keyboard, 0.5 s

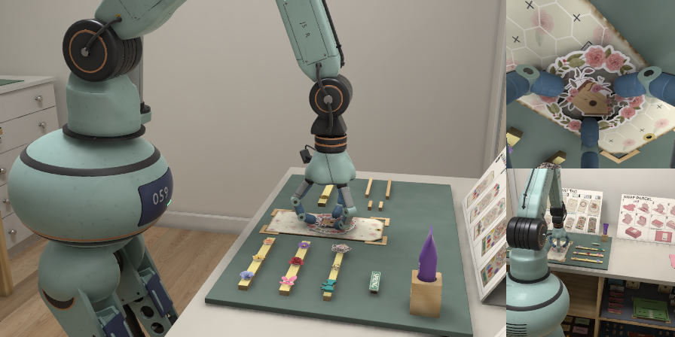R 139 428 997, 1 100 0, 100 -1 -6, 47, tips 0 -33 132, 27 15 133, -27 14 133. Base. Camera 446, -1 30 95, 100 2 0

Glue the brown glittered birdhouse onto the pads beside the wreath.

> r3 z2
